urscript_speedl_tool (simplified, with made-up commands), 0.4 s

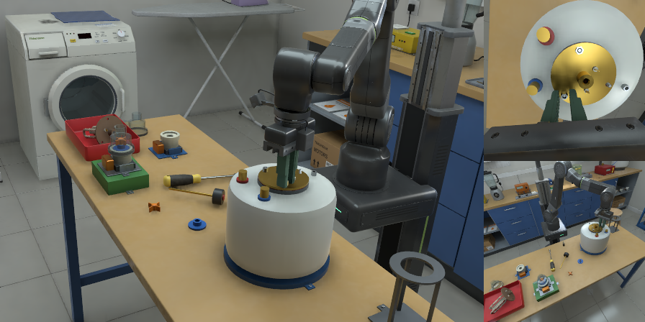R 113 483 979, 1 100 0, 61 0 79, 16. Camera 698, 2 42 91, 100 -5 0

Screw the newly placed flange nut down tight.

speedl(in_tool([-0.001, 0.000, 0.001, -0.01, 0.00, -2.19]), a=5)
rq_move(218)
